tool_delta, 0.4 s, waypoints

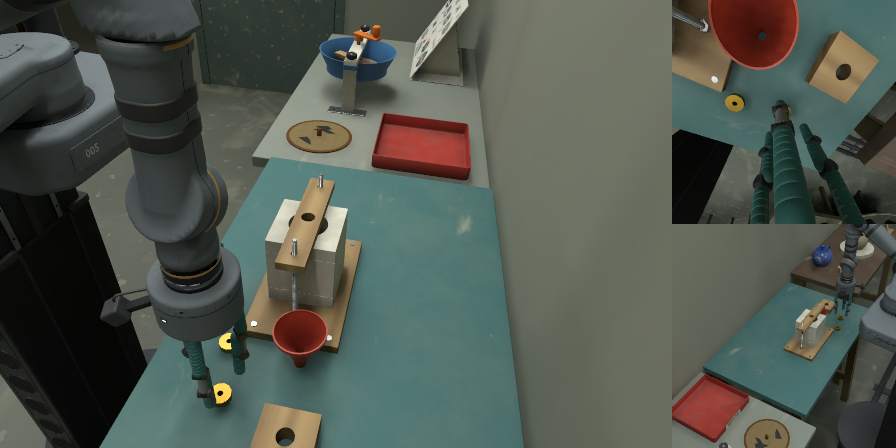R -138 566 359, 0 100 0, 86 0 -52, 52. Base. Camera 628, 3 63 77, 100 -5 0

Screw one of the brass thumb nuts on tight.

R501501540500500500500 B500500500
